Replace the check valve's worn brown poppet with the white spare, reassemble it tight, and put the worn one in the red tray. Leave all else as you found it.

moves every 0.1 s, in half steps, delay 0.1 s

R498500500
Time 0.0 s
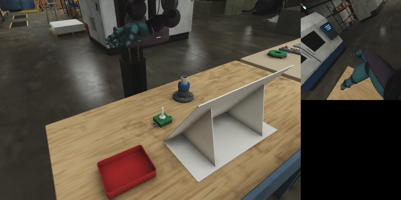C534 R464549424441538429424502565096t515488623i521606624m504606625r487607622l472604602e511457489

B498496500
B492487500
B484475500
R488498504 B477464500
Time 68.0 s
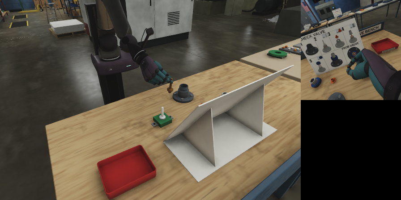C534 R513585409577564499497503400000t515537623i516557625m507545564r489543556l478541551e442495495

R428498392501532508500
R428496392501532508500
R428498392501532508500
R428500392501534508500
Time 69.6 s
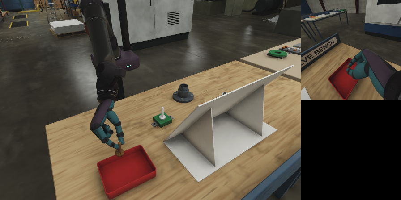C534 R469600339550575458435500424000t515537624i516557625m507546563r489543556l478541551e436521459

R496500499
R498498502500502500500
hold
hold
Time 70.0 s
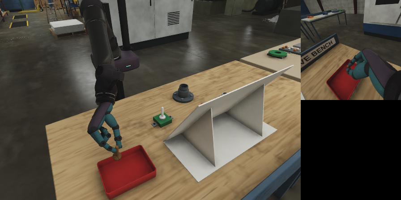C534 R468600337550575457434500425000t515537624i516557625m507546563r489543556l478541551e436523458

hold
R501518504t501507498i501493498
R501538508t501506498i500494498
R504552510t501505499i500495499m500499500
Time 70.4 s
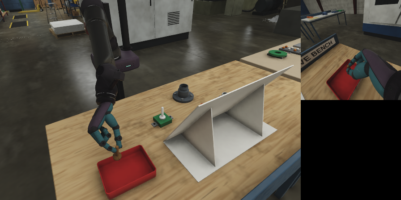C534 R468601338549575456434500425000t515537624i516557625m507546563r489543556l478541551e437523458

R504550510t501504499m500499501r500500501l500500501
R501542508i501496499m500499502
R501534504t501504499r500499502
R508522497m500500502l501499501
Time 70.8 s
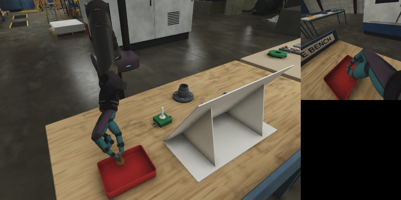C534 R469609339549575456434500425000t515537624i516558625m507544564r490543557l478541552e442525456

R514514488t500503499m500500502l501499502
R522512482i500497499r500500501
R521514480m500500502
R523518482t500503499r500500501
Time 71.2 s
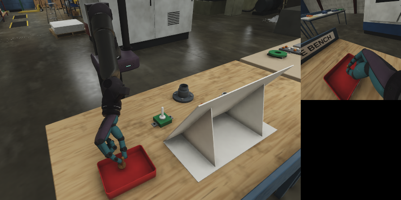C534 R471613337549575456434500425000t516536624i516557625m507544566r490542559l478540554e444529454

R522520482
R522520482
R520522485
R516522485
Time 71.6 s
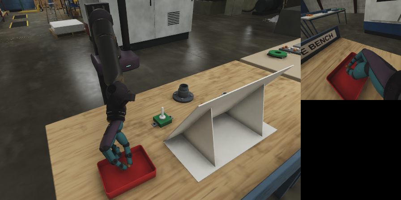C534 R475616334549575457434500425000t516536624i516558625m507544567r490542560l478540554e444534451

R514520488
R509514493
hold
Rr500499501l501500501
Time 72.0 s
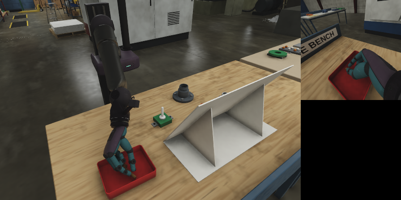C534 R478620331549575457434500425000t516538623i516555624m507544568r490542560l478540554e445539449

Rt499500501i500499501m499499507r500498506l500499506
Rt499501501
Ri500498501l500499504
Rt500503500i501496500
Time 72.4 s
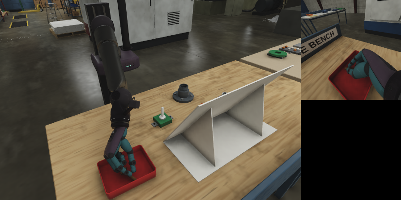C534 R478620331549575456434500425000t515539624i516555625m506543573r490540565l478539559e445540449

Rt500504500
Rt500503499i500496498m500500499l501500499
Rt500504499i500495498m500500497r500501498l501500498
Rt501505498i501495498r500500498
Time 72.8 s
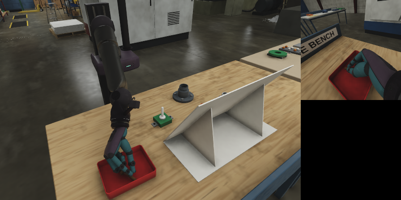C534 R478620331549575456434500425000t515541624i517553626m506543574r490540566l479539560e445540449

Rt501503499i501497499r500500498
Rt500497500i499502500m500500501r501500500
Rt500492500i499508500m500500502r500500502l500500501
Rt500491500i499510500m500500503l500500502
Ri499508500
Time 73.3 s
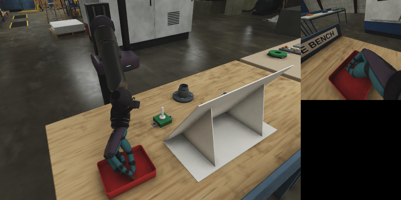C534 R478620331549575456434500425000t515538624i516554625m506543573r490540564l479539558e445540449

hold
hold
Rt500499500i500502500
R497484505t500497500i500504500
R493462509
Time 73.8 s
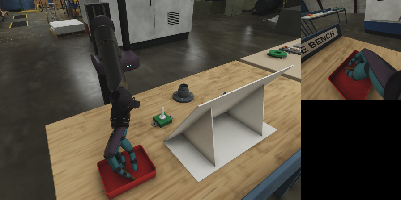C534 R478620331549575456434500425006t515531624i516562625m506543575r490540566l479539560e445540449

R496448529498496498500i499502500
R503448558497490496500
R512464575497486496500
R516482572497486496500
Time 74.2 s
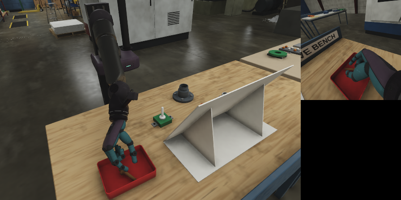C534 R478614335551574457435500424011t515529624i515565625m506543575r490540566l479539560e445532453

R512498565499488496500
R511502557501488496500
R511494555499490496500
R513490569497486494500
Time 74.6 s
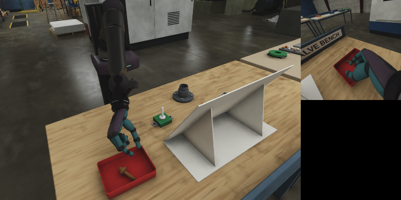C534 R481612346556573461442501419011t515529624i515565625m506543575r490540566l479539560e459525462

R521488592495482493500
R524486612493476491500
R528486623493474491500
R528490627494474491500
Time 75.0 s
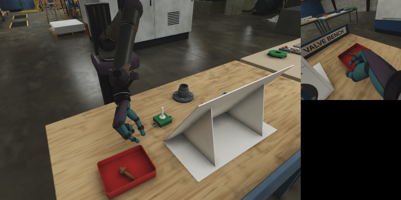C534 R485611361562570465450502413011t515529624i515565625m506543575r490540566l479539560e477525475

R530492629494474489500
R530492625494474489500
R529494619494474491500
R526494601497478492500
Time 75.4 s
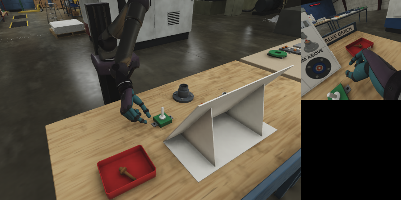C534 R490609383571565473464500407011t515529624i515565625m506543575r490540566l479539560e483521487

R518496576499482494500
R512498549499488496500
R504498526
hold
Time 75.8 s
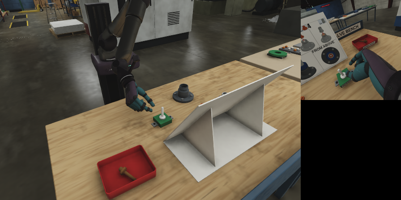C534 R494608397576562480474500403011t515529624i515565625m506543575r490540566l479539560e484517493

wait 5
R496500501
hold
hold
R512508498
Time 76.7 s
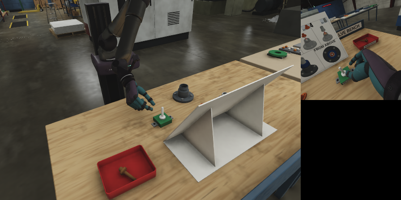C534 R495608398576562481475500403011t515529624i515565625m506543575r490540566l479539560e484517493

R530518495
R541522493
R541520493t500503500i500498500
R536514494t500504499i500497499m500500499l500500499
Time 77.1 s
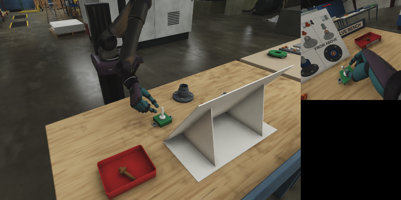C534 R500611397576562481475500403010t515529624i515565625m506543575r490540566l479539560e486519493

R530510495t500502500i500498500l501500500
R520506497t500503500i500497500l500500499
Rt501506499i501494499m500500497r500501498l500500498
Rt500501500i500499500m500500501r500501500l500500501
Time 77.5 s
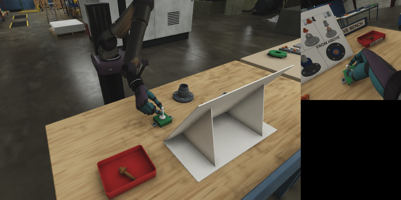C534 R505613397576562481475500403005t515532624i515562625m506543574r490540566l479539559e489522493

Rt500504499i500496499m500500499r500500499l500500499
Rt500501501i500499501m500500502r500500501l500500501
Rt500502501
Rt500498500i500502500
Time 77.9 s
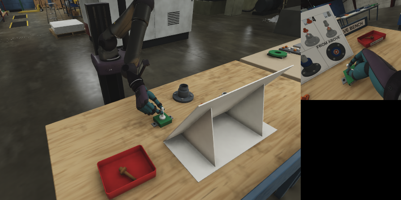C534 R505613397576562481475500403001t515535624i516559625m506543574r490541565l478539559e489522494

Rt500502499i500497499m500500499l501500500
Rt500507497i501493497m500500497r500500497l501500497
Rt501511497i502489497
Rm500500497r500500497
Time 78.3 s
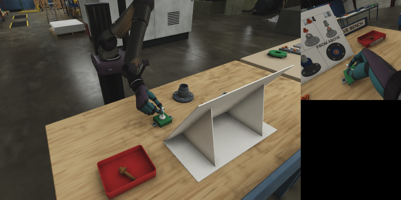C534 R505613397576562481475500403000t515536623i516557624m506543572r490541564l479539558e489522494

Ri501492497m500500497r500500497l501501498
Rm500500497l501501498
Rm500500497r500500497l501501498
Rm500500497r500500497l500500498
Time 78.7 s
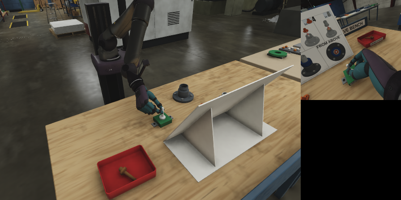C534 R505613397576562481475500403000t515537624i516557624m506544569r490541561l479540555e489522494

hold
R498492500m500500497r500501497l500500498
R498482500
R498468502m500500497l500501498
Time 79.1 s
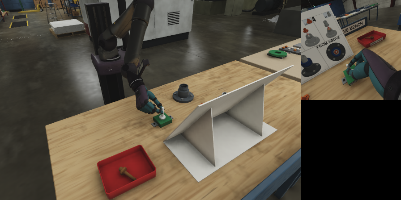C534 R505613396576562481475500403000t515537624i516557624m506544566r490541558l479540553e489522494

R499454504
R509450519500494500500m500501498r499501499l500501499
R525452545500484500500
R544460572500474500500
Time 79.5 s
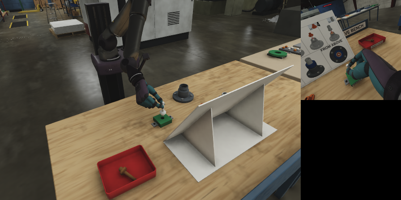C534 R506606398576562482477500403000t515537624i516557624m506544563r490542556l478541551e486517496

R557466590500468500500
R562470598500466498500
R565472601500464498500
R565472603500464500500
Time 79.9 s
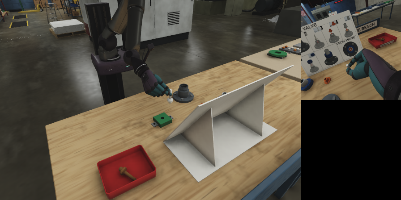C534 R516600413579562495494500400000t515537624i516557624m506545563r490542556l478541551e481509504

R565470603500464500500
R563470601500464500500
R562472598500464500500
R554484585500468500500
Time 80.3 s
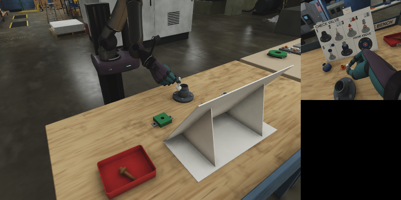C534 R527595431578562512515500401000t515537624i516557624m506545563r490542556l478541551e476503512

R541500566500474500500
R525518545502484500500
R514532526
R504530512
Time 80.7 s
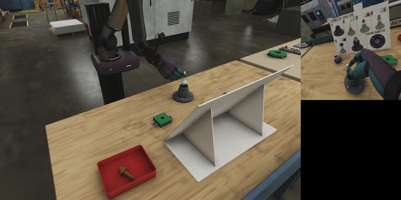C534 R534596442575562523529500404000t515537624i516557624m506545563r490542556l478541551e474501515

R499518504500498498500
hold
hold
R498500500
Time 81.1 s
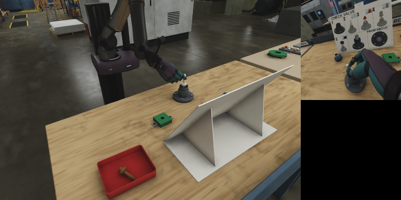C534 R534599443575562524530500405000t515537624i516557624m506545563r490542556l478541551e477504514

hold
R498500500
R498506502
R496516503
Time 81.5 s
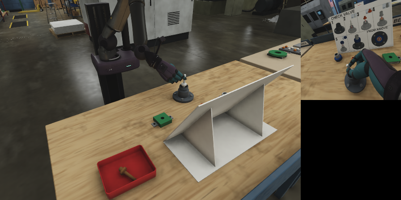C534 R535600443575561524530500405000t515537624i516557624m506545563r490542556l478541551e477504514

R497520505
R498520502
R498520500
R496522501
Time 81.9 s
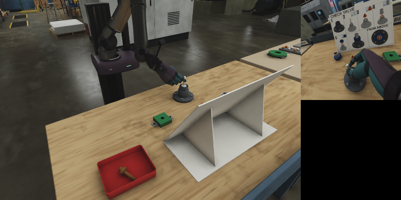C534 R535603444575561524530500405000t515537624i516557624m506545563r490542556l478541551e479506513

R496526501
R496526501
R496518501
hold
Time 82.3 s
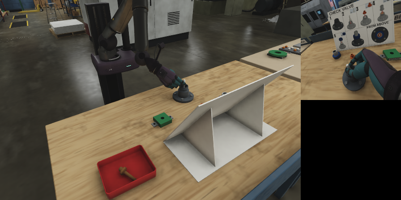C534 R535607444575561524530500405000t515537624i516557624m506545563r490542556l478541551e483509511

hold
hold
Rt501507498i501494499r500501500
Rt500502499i500498499
Rt500499500i500501500r500499500
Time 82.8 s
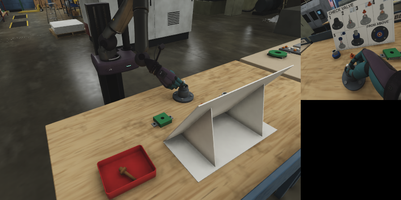C534 R534608444575561524530500405000t515537624i516557625m506545563r490542556l478541551e484509511

Rt500498500i500502499r500499500
hold
hold
R496496501t500497500i499503500
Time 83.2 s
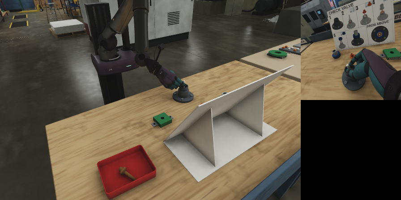C534 R534608444575561524530500405002t515535624i516559624m506545563r490542556l478541551e484509511

R483486497t500495500m500500502r500500501l500499501
R472472488t500492500i499507501r500498503l501498503
R477460467t500492500i500508501m500499507r500499506l500499505
R495460444t500494501m500499504l500499504e489496481
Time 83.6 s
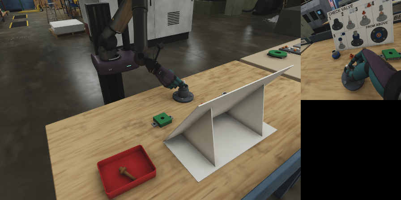C534 R533606443575561524530500405009t515530624i515563624m506545564r490541557l478540552e482508511

R524474419500498498500i500504501m500499507r500500503e512520462
R544496404502496498500m500500505r500500502l501500502e532546444
R551528403501496496500m500500505r500500502e546568430
R547556412501496496500r500500502l501500502
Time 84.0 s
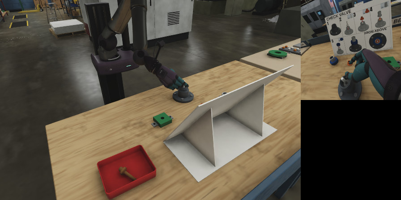C534 R535602431575561525531500405018t515524625i515570626m506543572r490540562l478539556e482510505

R536574432r500500502l500500502
R527580451r500500502
R517568467
R511552478500500498500
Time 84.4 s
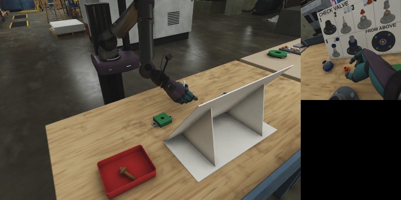C534 R543613418576560527533500406018t515524625i515570626m506543574r490540565l478539559e490523493

R504530487l501500501
hold
hold
hold
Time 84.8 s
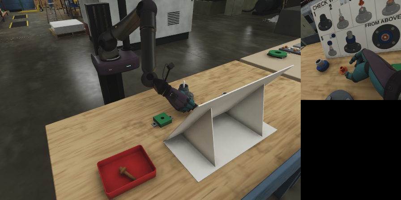C534 R544620415576559527533500406018t515524625i515570626m506543574r490540566l479539560e492529489

R513506506
R528512512
R539516516
R539514514t500502500i500498500e520518513
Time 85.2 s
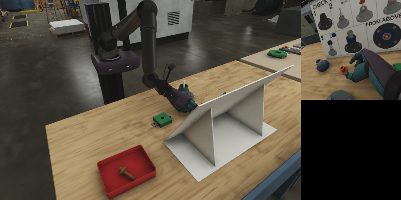C534 R546621416576559527533500406018t515524625i515570626m506543574r490540566l479539560e493530489

R532512513t500506499i500494499m500500499r500500499l500500499
R526510512t500501500i500498500m500500501r500500501l500499500
R515506508t500505499i500495499m499500500r500500499l500500499
R507500503t500499500i499500500m500500501r500500501l500500501
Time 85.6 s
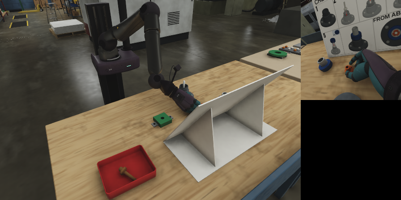C534 R553623418576559527533500406012t515528624i515566625m507543574r490540566l479539559e496533491

hold
Rt500503500i500496500
hold
Rt500504500i501495500
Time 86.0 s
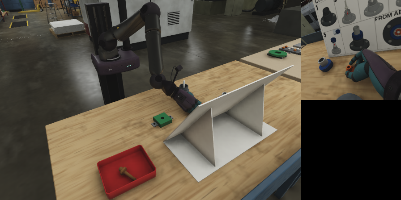C534 R554624418576559527533500406012t515528624i515566625m507543574r490540566l479539560e496533491

Rt500504500i501496500
Ri500496500
Rt500500499i500499500l500500499
Rt500504498i500495498m500500499r500500499
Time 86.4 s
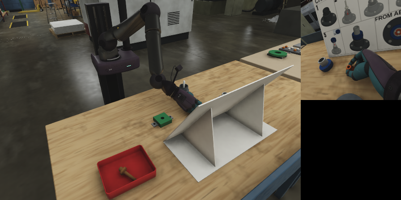C534 R554624418576559527533500406006t515532624i516561626m507543574r490540567l479539560e496533491

Rt501509498i502491497m500500497r500500497l501500497
Rt501511497i502490496
Rm500500497r500500497l501501497
Rt501511497i501490497m500500497r500500497l501500497
